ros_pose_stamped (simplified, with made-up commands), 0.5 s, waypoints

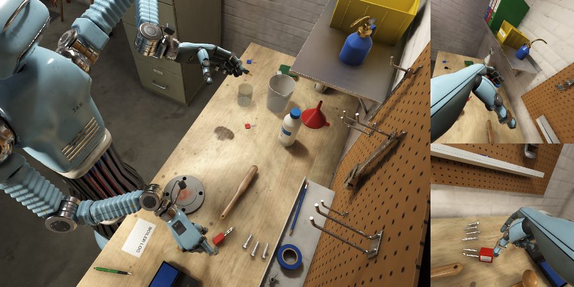R 587 -40 1001, 33 40 -86, 85 -52 8, 29, tips 16 52 128, 16 126 128, 7 70 82, -10 63 72, -21 60 63. L 441 334 1363, 83 -43 -35, -35 -90 28, 108, tips 16 -23 126, 25 -155 127, 7 -155 127, -11 -156 122, -28 -156 103. Camera 729 -253 2012, -26 47 -85, 88 48 0
right_pose: {position: {x: 0.5873, y: -0.0395, z: 1.0010}, orientation: {x: -0.836, y: -0.479, z: -0.250, w: 0.094}}
right_gripper: {position: 0.0290}
right_thumb: {thumb_x: 0.0164, thumb_y: 0.0523, thumb_z: 0.1278}
right_index: {index_x: 0.0161, index_y: 0.1261, index_z: 0.1278}
right_middle: {middle_x: 0.0070, middle_y: 0.0696, middle_z: 0.0819}
right_ring: {ring_x: -0.0097, ring_y: 0.0628, ring_z: 0.0717}
right_little: {little_x: -0.0208, little_y: 0.0604, little_z: 0.0630}
left_pose: {position: {x: 0.4408, y: 0.3342, z: 1.3626}, orientation: {x: 0.817, y: -0.071, z: 0.529, w: 0.217}}
left_gripper: {position: 0.1080}
left_thumb: {thumb_x: 0.0161, thumb_y: -0.0229, thumb_z: 0.1263}
left_index: {index_x: 0.0249, index_y: -0.1553, index_z: 0.1273}
left_middle: {middle_x: 0.0065, middle_y: -0.1551, middle_z: 0.1273}
left_ring: {ring_x: -0.0113, ring_y: -0.1559, ring_z: 0.1224}
left_little: {little_x: -0.0280, little_y: -0.1557, little_z: 0.1031}

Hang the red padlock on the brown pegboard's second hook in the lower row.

right_pose: {position: {x: 0.5853, y: -0.0452, z: 0.9816}, orientation: {x: -0.849, y: -0.461, z: -0.228, w: 0.123}}
right_gripper: {position: 0.0281}
right_thumb: {thumb_x: 0.0159, thumb_y: 0.0520, thumb_z: 0.1274}
right_index: {index_x: 0.0161, index_y: 0.1262, index_z: 0.1278}
right_middle: {middle_x: 0.0064, middle_y: 0.0687, middle_z: 0.0817}
right_ring: {ring_x: -0.0098, ring_y: 0.0627, ring_z: 0.0718}
right_little: {little_x: -0.0201, little_y: 0.0605, little_z: 0.0631}
left_pose: {position: {x: 0.4412, y: 0.3344, z: 1.3621}, orientation: {x: 0.817, y: -0.071, z: 0.529, w: 0.217}}
